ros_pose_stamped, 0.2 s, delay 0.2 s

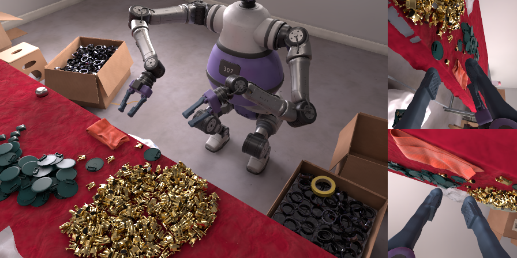R 715 -130 829, 88 2 -48, -7 99 -8, 32. L 638 126 866, 84 -38 -38, 34 -16 93, 40. Camera 1278 643 1590, -57 -45 -69, -60 80 -2
right_pose: {position: {x: 0.7154, y: -0.1304, z: 0.8288}, orientation: {x: -0.049, y: 0.858, z: -0.017, w: 0.510}}
right_gripper: {position: 0.0316}
left_pose: {position: {x: 0.6383, y: 0.1263, z: 0.8656}, orientation: {x: 0.699, y: 0.449, z: 0.303, w: 0.467}}
left_gripper: {position: 0.0403}

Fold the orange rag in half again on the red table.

right_pose: {position: {x: 0.7642, y: -0.1108, z: 0.7864}, orientation: {x: 0.000, y: 0.866, z: -0.014, w: 0.501}}
right_gripper: {position: 0.0216}
left_pose: {position: {x: 0.6383, y: 0.1264, z: 0.8652}, orientation: {x: 0.699, y: 0.449, z: 0.303, w: 0.468}}
